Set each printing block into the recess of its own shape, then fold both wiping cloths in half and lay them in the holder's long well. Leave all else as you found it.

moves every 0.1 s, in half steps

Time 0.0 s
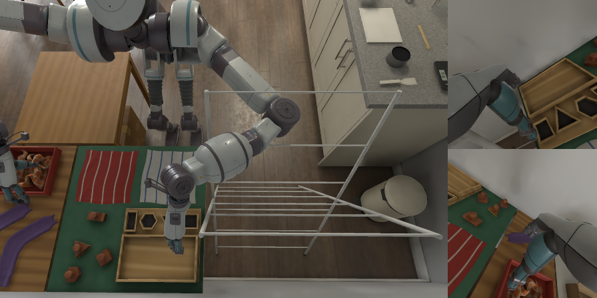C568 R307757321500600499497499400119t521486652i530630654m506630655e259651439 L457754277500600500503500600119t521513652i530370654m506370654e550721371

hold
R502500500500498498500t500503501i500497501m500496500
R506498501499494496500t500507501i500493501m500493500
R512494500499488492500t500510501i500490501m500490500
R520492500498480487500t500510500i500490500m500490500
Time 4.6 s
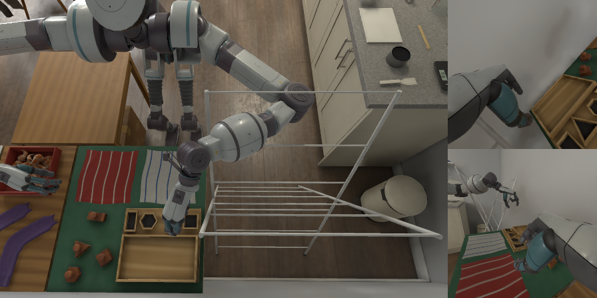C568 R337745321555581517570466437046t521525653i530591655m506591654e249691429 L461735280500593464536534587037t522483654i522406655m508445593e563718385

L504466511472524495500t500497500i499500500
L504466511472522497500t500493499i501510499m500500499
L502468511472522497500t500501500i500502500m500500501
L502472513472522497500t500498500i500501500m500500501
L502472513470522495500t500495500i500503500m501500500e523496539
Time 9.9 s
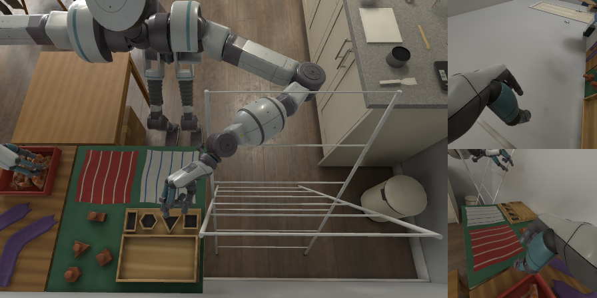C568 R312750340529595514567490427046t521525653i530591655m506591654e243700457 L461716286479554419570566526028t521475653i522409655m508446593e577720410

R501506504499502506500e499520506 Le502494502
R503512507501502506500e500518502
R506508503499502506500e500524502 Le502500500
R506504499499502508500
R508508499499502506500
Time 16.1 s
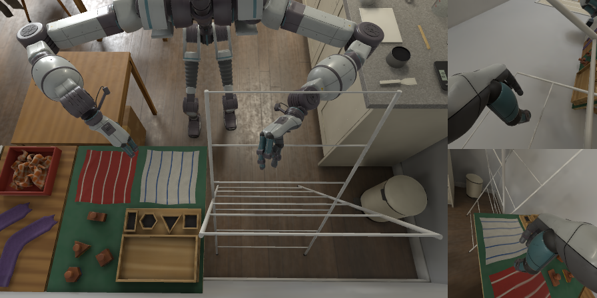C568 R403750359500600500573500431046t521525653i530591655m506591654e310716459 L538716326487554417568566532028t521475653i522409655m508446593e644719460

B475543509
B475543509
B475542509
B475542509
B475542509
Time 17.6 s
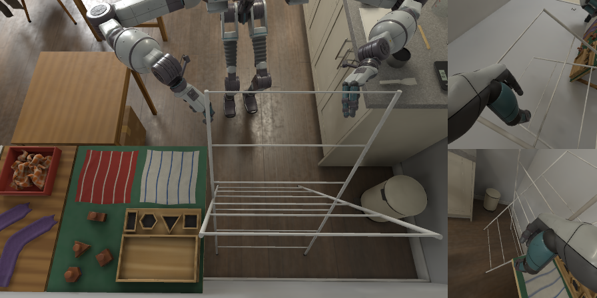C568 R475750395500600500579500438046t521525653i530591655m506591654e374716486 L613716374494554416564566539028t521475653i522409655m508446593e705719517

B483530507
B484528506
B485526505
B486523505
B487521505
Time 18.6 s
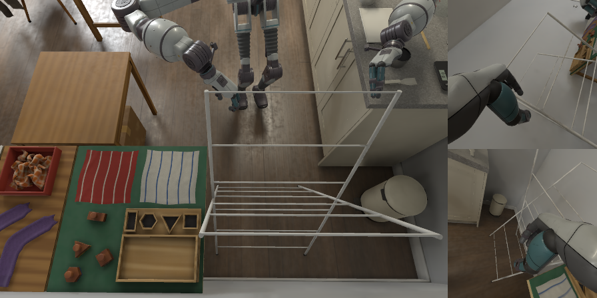C568 R501750409500600500581500441046t521525653i530591655m506591654e396716497 L639716394497554416563566541028t521475653i522409655m508446593e727719540

B496507502
B497505501
hold
hold
hold
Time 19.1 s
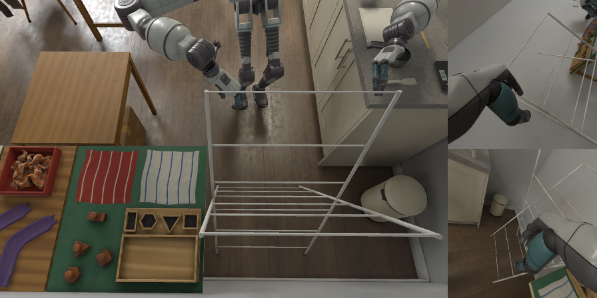C568 R503750411500600500581500441046t521525653i530591655m506591654e398716498 L642716396498554416563566541028t521475653i522409655m508446593e729719542

L498500498
hold
hold
hold
hold
hold
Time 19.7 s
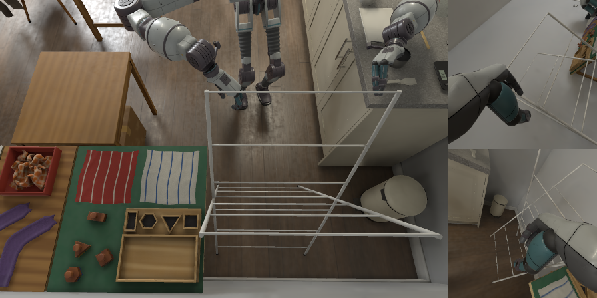C568 R503750410500600500581500441046t521525653i530591655m506591654e398716498 L642716395498554416563566541028t521475653i522409655m508446593e729719542

L504506511504498501500
L511514526508496501500
L522526549512494502500
L528538568518492503500
L534546581523490506500
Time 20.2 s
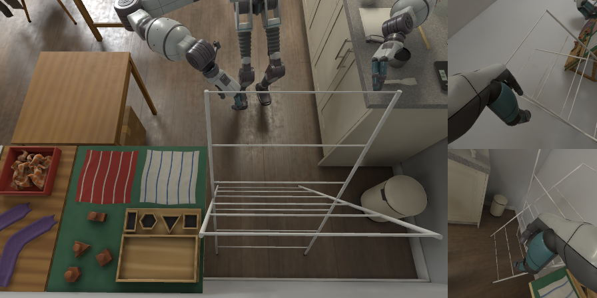C568 R503750410500600500581500441046t521525653i530591655m506591654e398716498 L647722407501562422559563550028t521475653i522409655m508446593e730716551

L537548586525490507500
L537550586526490505500
L537552586526490505500
L537552586526488505500
L537552586526488505500
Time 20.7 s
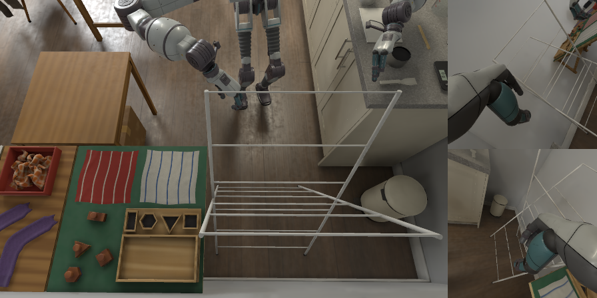C568 R503750410500600500581500441046t521525653i530591655m506591654e398716498 L656736430504577437550553568028t521475653i522409655m508446593e731709575

L537550586526488505500
L537550584525490507500
L537550584525490507500
L537550584526490505500e479472582
L537552584526488505500e477470581
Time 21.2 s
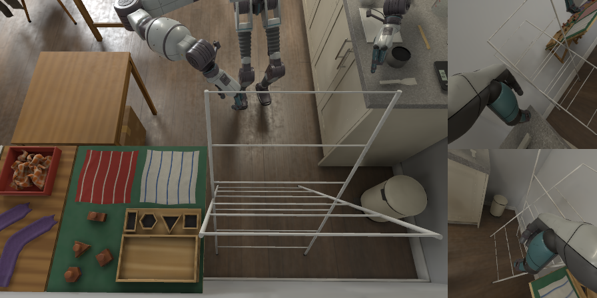C568 R503750410500600500581500441046t521525653i530591655m506591654e398716498 L666749452505589455541539582028t521475653i522409655m508446593e727700598

L539550584526488505500e472464574
L539554584528490505500e471458570
L537550584528490505500
L537552584525488507500
L539552584526488505500
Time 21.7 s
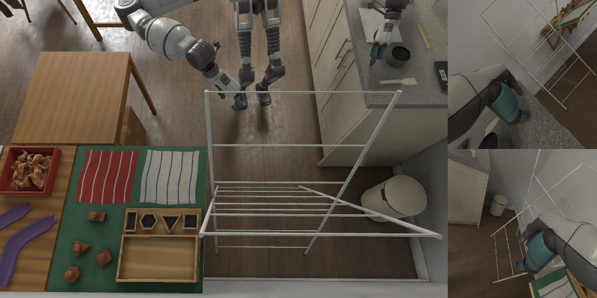C568 R503750410500600500581500441046t521525653i530591655m506591654e398716498 L676763475504597476530522593028t521475653i522409655m508446593e719689616

L539552584526488505500e466458551
L540552583526490505500e468460543
L538550580525490507500e470462539
L537550576524490504500
L530550560518492503500t499516504
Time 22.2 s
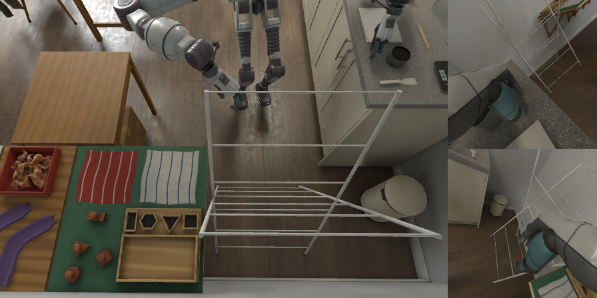C568 R502750411500600500581500441046t521525653i530591655m506591654e398716498 L684771495501600494521506598015t522458649i521400655m508446593e711679627

L526552545516494503500t499523505
L523552529t499514504i501512499m500500499
Lt500503502i503527497m500500497
Lt500492499i504540494m500501496
Lt500488497i505546492m500500496
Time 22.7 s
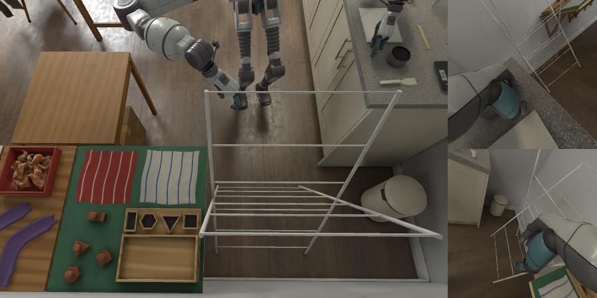C568 R502750411500600500581500441046t521525653i530591655m506591654e398716498 L685771499498600493520507598009t524451647i520396654m508446589e707676631

Lt500489497i506543492m500500496
Lt500497499i505538493m500500496
R509498498 Lt497531508i501510501m500500506
R513496498 Li501510501m500500507
R515496497 Lt498531507i502513501
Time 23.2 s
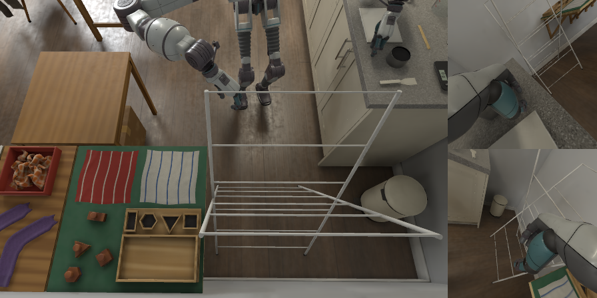C568 R503750411500600500581500441046t521525653i530591655m506591654e399716497 L685771499498600492519508598008t523450647i521397655m508446592e707676632

Lt498534507i502517501
Lt497538507i502520500
Lt497540506i502521499
Lt497542505i502522498
L512542512t497544503i503523497
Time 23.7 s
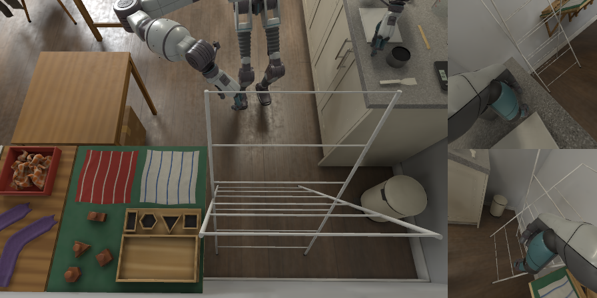C568 R503750410500600500581500441046t521525653i530591655m506591654e399717497 L685770498499600495519505598016t523461650i521403656m508446593e708676631

L512524514t497545503i503523497
L510498514t497544501i503520496e496498501
L506466509t496540500i500503499e489496516
L503440505i498489502e484496523
L498428502t499499500i498486502e484496521
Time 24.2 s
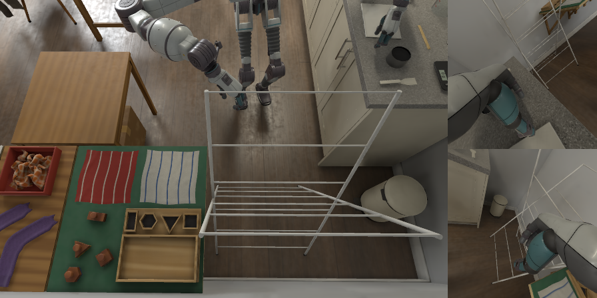C568 R505750410500600500581500442046t521525653i530591655m506591654e399717497 L687762501499600500519500598056t519507652i523416654m508446593e705675634

L496440499t501475501i498489501e487498516
L498458498t502471501e492500511
L500478498t502478500i500498500
hold
L502500500
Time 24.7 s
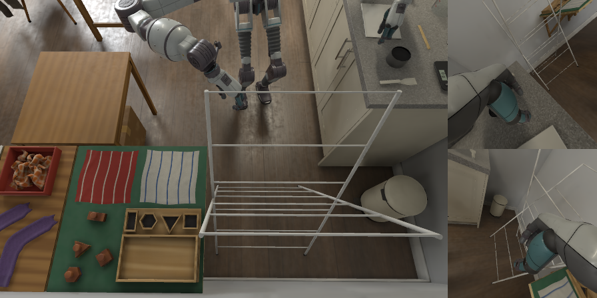C568 R504750410500600500581500441046t521525653i530591655m506591654e399717497 L687754500500600500519500598028t521476653i522409654m508446593e703675636

hold
hold
hold
B501498500
B503495499
B505492498
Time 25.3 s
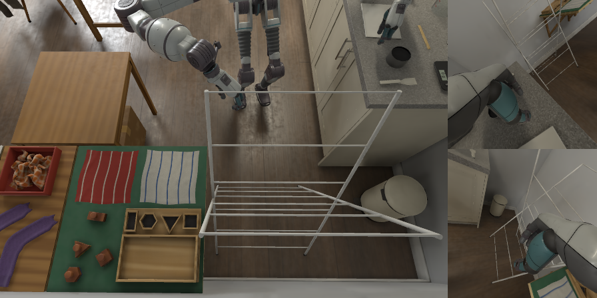C568 R503750410500600500581500441046t521525653i530591655m506591654e398717496 L686754499499600500519500598028t521476653i522409654m508446593e703675635

B506490498
B507487498
B509484497
B510482496
B512480496
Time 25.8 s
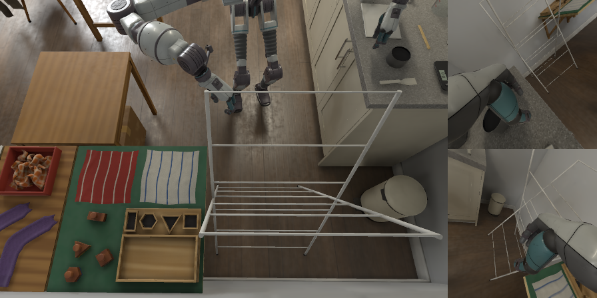C568 R495750404500600500580500440046t521525653i530591655m506591654e391717493 L678754492499600500520500598028t521476653i522409654m508446593e697675629

B513478496
B514475495
B515473494
B517471494
B518469494
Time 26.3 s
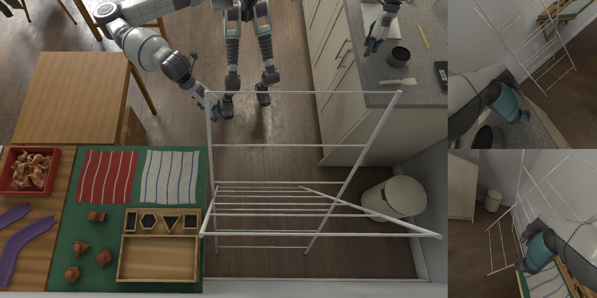C568 R480750395500600500579500439046t521525653i530591655m506591654e378717486 L665754480500600500522500598028t521476653i522409654m508446593e687675616

B519467494
B520465493
B520464493
B521463492
B522462492
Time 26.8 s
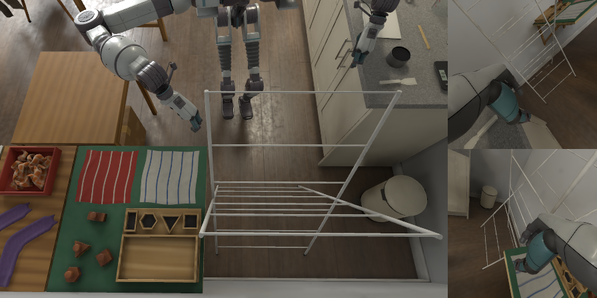C568 R459750384500600500578500437046t521525653i530591655m506591654e361717477 L646754464500600500525500597028t521476653i522409654m508446593e672675600

B523460492
B523459492
B524458492
B524458492
B524457492
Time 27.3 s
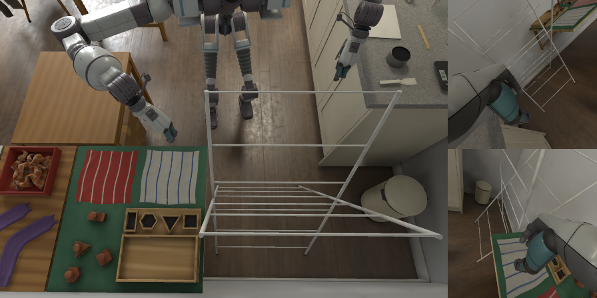C568 R435750371500600500576500435046t521525653i530591655m506591654e339717467 L625754445500600500527500596028t521476653i522409654m508446593e654675581

B524457491
B525457491
B525457491
B524457492
B524458492
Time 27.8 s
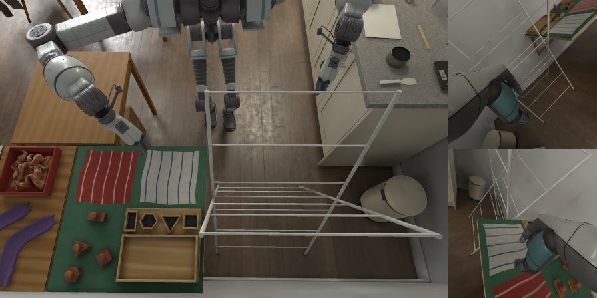C568 R409750358500600500574500433046t521525653i530591655m506591654e317717458 L601754427500600500530500595028t521476653i522409654m508446593e635675562

B524458492
B523459491
B523460492
B522461492
B522462493
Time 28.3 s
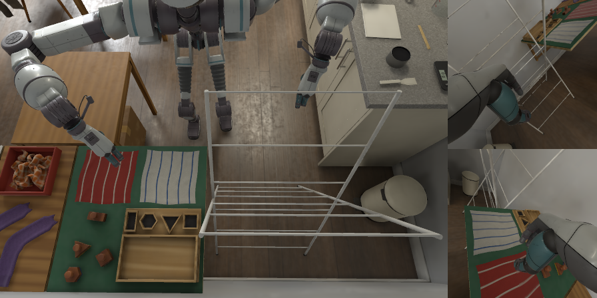C568 R385750347500600500572500430046t521525653i530591655m506591654e295717449 L579754410500600500533500594028t521476653i522409654m508446593e616675544

B521463492
B520464493
L500500500 B519466493
B518468494
B518470494
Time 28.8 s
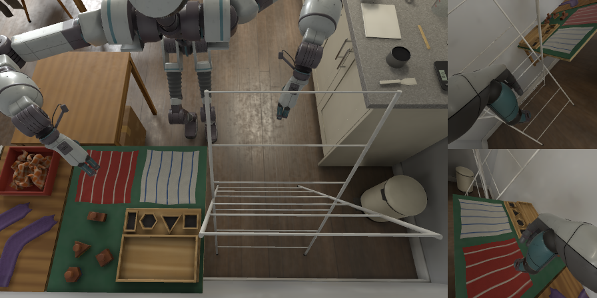C568 R364750339500600500570500429046t521525653i530591655m506591654e276717443 L559754397500600500535500594028t521476653i522409654m508446593e600675529

B516472494
B515474495
B514476495
B513479496
B511481496
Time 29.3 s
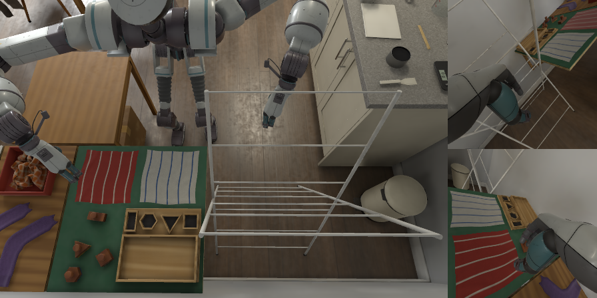C568 R349750333500600500569500427046t521525653i530591655m506591654e262717438 L545754387500600500537500593028t521476653i522409654m508446593e588675519

B509483497
B508486497
B507489498
B505491498
B503493499
